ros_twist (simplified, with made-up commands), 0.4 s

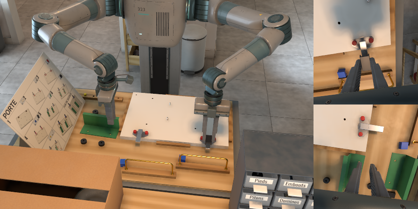R 656 -97 926, 0 0 -100, 100 0 0, 21. L 673 293 888, 15 0 -99, 1 100 0, 24. Base. Camera 1726 241 1935, -76 -11 -65, -14 99 -1

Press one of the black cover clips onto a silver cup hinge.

right_twist: {linear: {x: 0.001, y: 0.000, z: -0.001}, angular: {x: 0.00, y: 0.00, z: 0.00}}
right_gripper: {position: 0.021}
left_twist: {linear: {x: 0.001, y: 0.000, z: -0.001}, angular: {x: 0.00, y: 0.00, z: 0.00}}
left_gripper: {position: 0.000}
cmd_vel: {linear: {x: 0.000, y: 0.000}, angular: {z: 0.000}}
